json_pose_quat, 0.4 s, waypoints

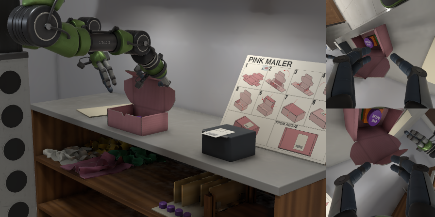R 396 -101 196, 56 69 -46, -49 72 49, 44, tips 0 -31 145, 12 31 146, -12 30 146. L 413 161 138, 1 -60 -80, 45 72 -53, 44, tips 0 31 145, 12 -30 147, -12 -30 147. Base. Camera -735 -1424 476, 65 73 -21, 75 -67 0
{"right": {"position": [0.396, -0.101, 0.196], "rotation": [0.383, -0.129, 0.844, 0.352], "gripper": 0.044, "thumb": [0.000, -0.031, 0.145], "index": [0.012, 0.031, 0.146], "middle": [-0.012, 0.030, 0.146]}, "left": {"position": [0.413, 0.161, 0.138], "rotation": [0.079, 0.216, 0.924, -0.305], "gripper": 0.044, "thumb": [0.000, 0.031, 0.145], "index": [0.012, -0.030, 0.147], "middle": [-0.012, -0.030, 0.147]}, "base": [0.000, 0.000, 0.000]}

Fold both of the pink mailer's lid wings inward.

{"right": {"position": [0.444, -0.132, 0.191], "rotation": [0.245, -0.435, 0.841, 0.209], "gripper": 0.045, "thumb": [0.000, -0.030, 0.145]}, "left": {"position": [0.446, 0.169, 0.181], "rotation": [0.169, 0.455, 0.852, -0.197], "gripper": 0.043, "middle": [-0.012, -0.029, 0.147]}}
